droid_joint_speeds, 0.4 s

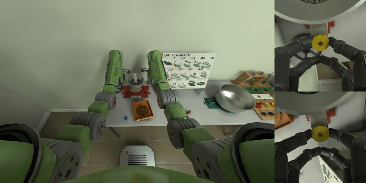R joints -8 36 33 37 130 134 147, 651 -121 190, 0 -1 -100, 99 -15 0, 22, tips 17 -19 146, 18 19 146, -18 5 141, -18 -4 141. L joints -6 47 4 61 121 146 122, 653 140 191, 0 0 -100, -100 10 0, 22, tips 19 19 146, 18 -19 146, -18 -4 141, -18 5 141. Torso joints 834. Base. Head 0 55. Camera 109 -1 810, 57 0 -82, 0 -100 0

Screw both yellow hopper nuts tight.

[0.00, -0.04, 0.00, 0.07, -0.03, 0.03, 0.22, 0.94, 0.000, 0.000, 0.000, 0.000, 0.000, 0.000, 0.000, 0.000, 0.000, 0.000, 0.000, 0.000, 0.00, 0.00, 0.01, -0.02, 0.04, -0.04, -0.20, 0.94, 0.000, 0.000, 0.000, 0.000, 0.000, 0.000, 0.000, 0.000, 0.000, 0.000, 0.000, 0.000, 0.000, 0.000, 0.000, 0.000, 0.00, 0.00]
